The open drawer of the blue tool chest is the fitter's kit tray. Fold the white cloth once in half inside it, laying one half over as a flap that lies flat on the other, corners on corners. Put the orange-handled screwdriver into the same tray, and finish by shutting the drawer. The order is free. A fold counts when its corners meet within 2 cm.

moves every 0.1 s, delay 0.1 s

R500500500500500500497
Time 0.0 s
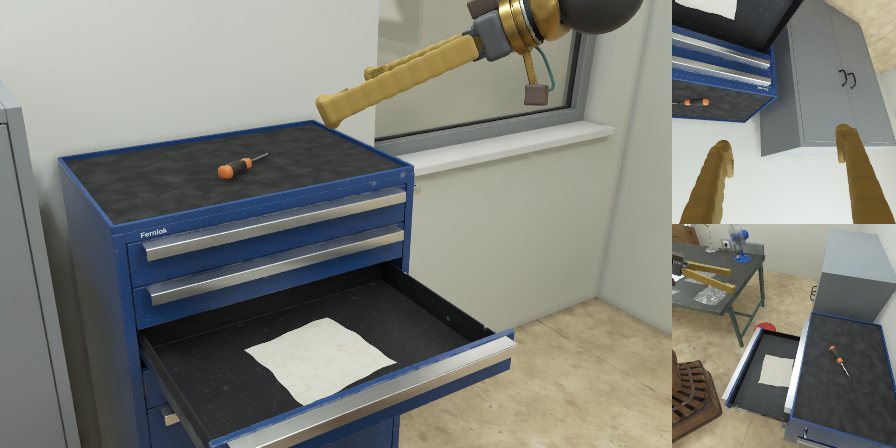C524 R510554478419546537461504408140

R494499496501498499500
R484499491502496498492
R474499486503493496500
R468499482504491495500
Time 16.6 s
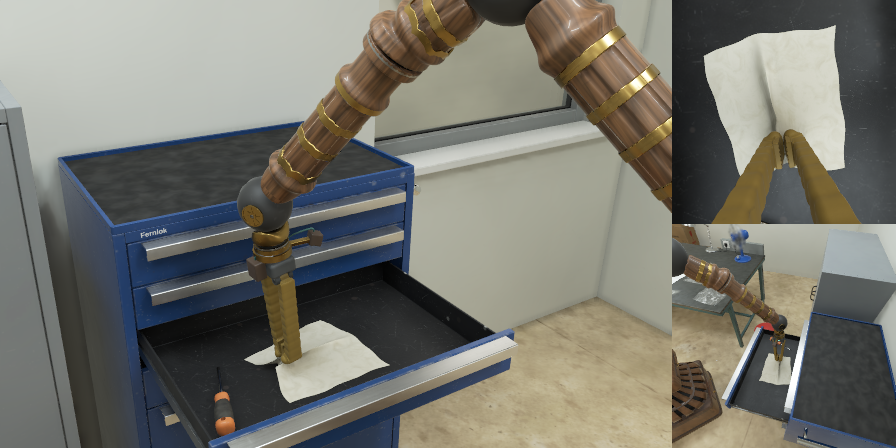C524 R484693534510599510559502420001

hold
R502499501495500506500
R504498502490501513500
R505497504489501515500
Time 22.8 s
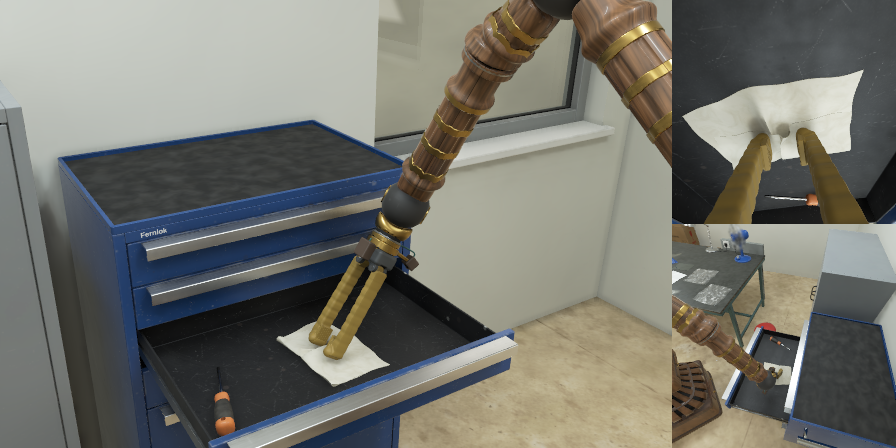C524 R502697546452582469554500416035

hold
hold
hold
hold
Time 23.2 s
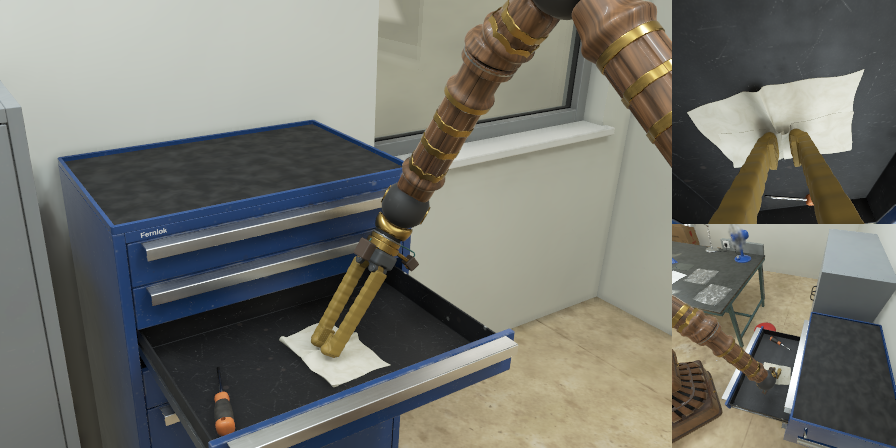C524 R502697546452582469554500416011

hold
hold
hold
hold
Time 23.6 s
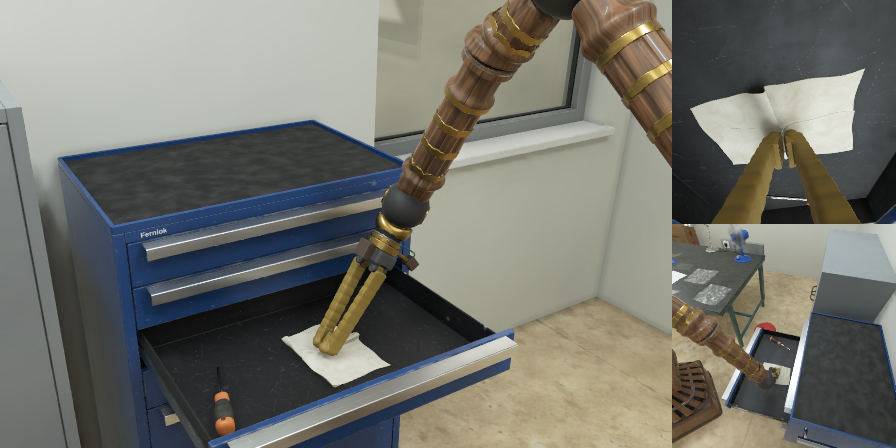C524 R502697546452582469554500416001

R500499500
R501497501
R502495502
R505493504
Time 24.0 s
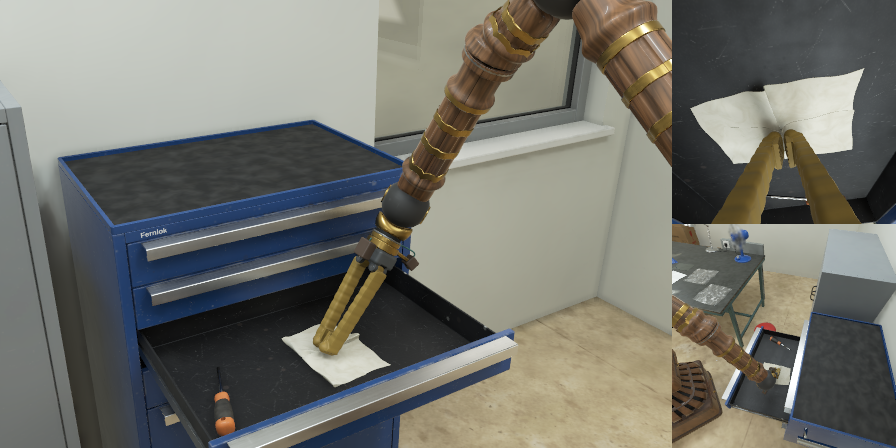C524 R502697547452582469554500416001

R508492506
R508494507
R506497505
R503499503
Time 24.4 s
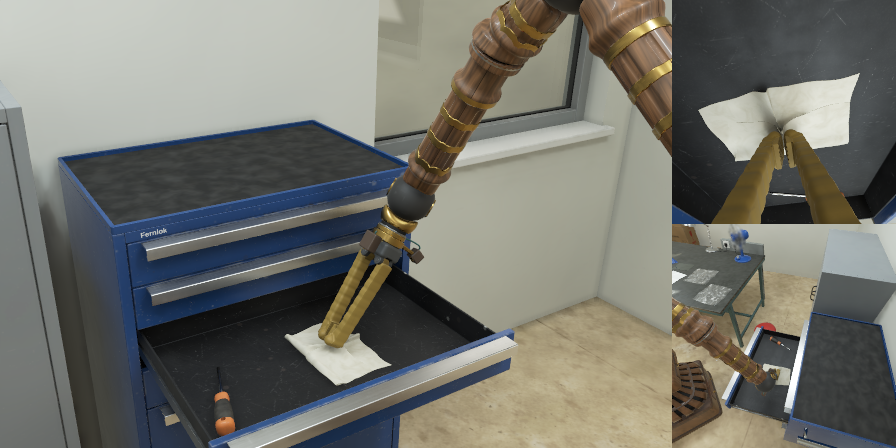C524 R505694549452582469554500416001

R501499501
hold
hold
hold
R500500500
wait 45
R503500503
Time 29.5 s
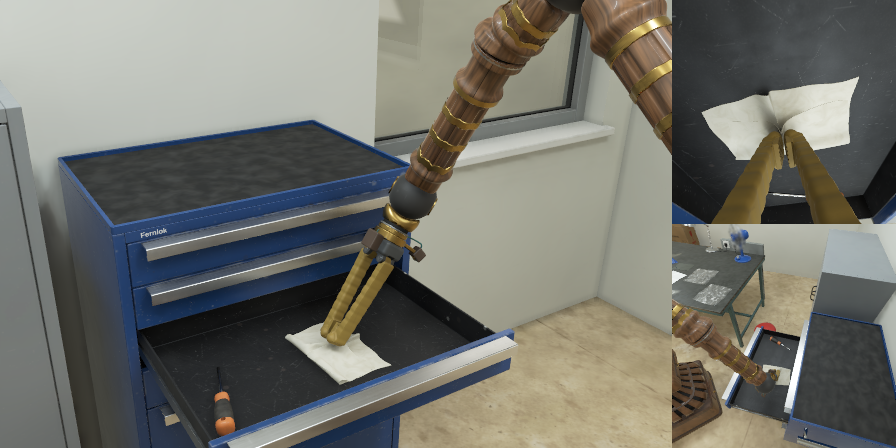C524 R506694550452582469554500416001

R506500506
R509499509
R510499511
R509500509
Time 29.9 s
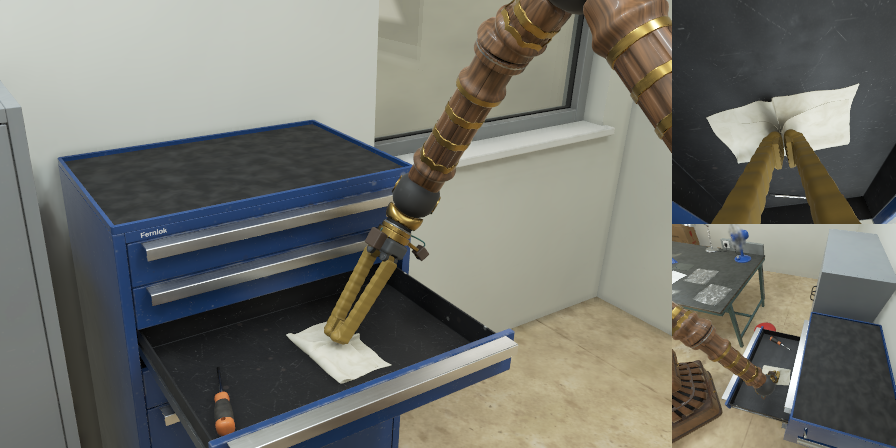C524 R508694552452582469554500416001

R507500506
R504499504
hold
hold
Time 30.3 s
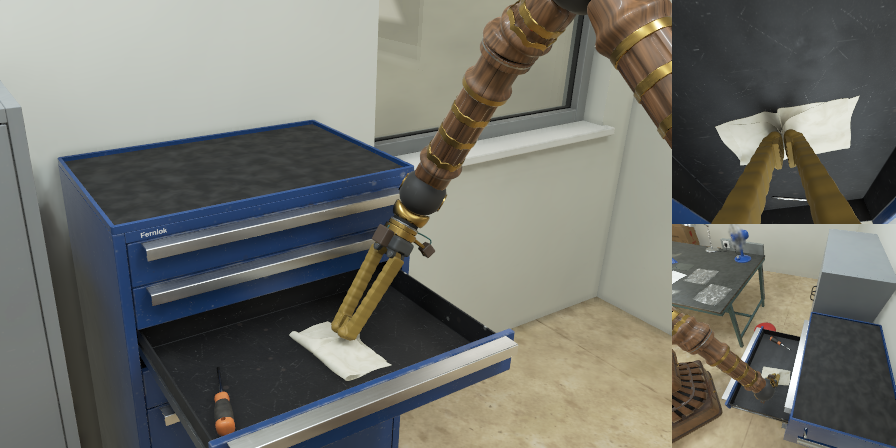C524 R511694555452582469554500416001

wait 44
R500500500500500500521
hold
hold
hold
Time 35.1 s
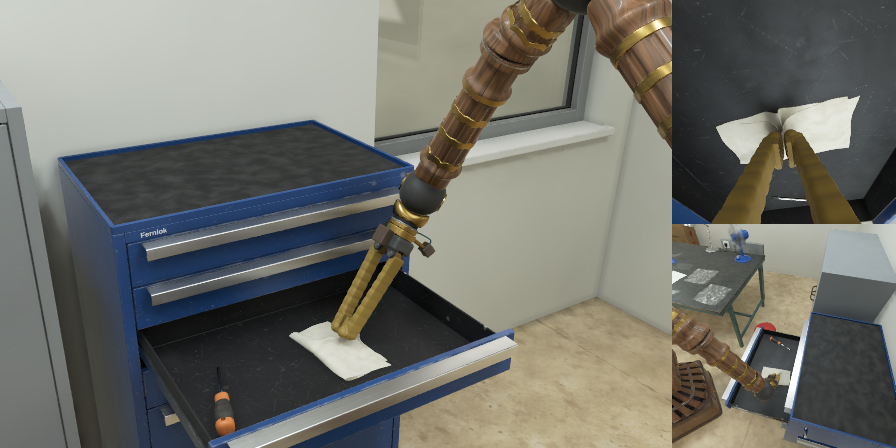C524 R511694555452582469554500416001

hold
hold
hold
hold
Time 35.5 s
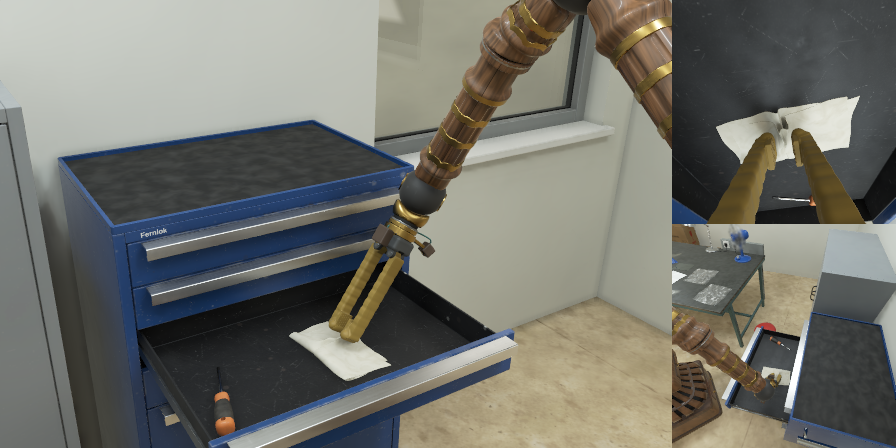C524 R511694555452582469554500416022

hold
R499496499
R497492497500500500504
R491493493
R485497489
R486506490
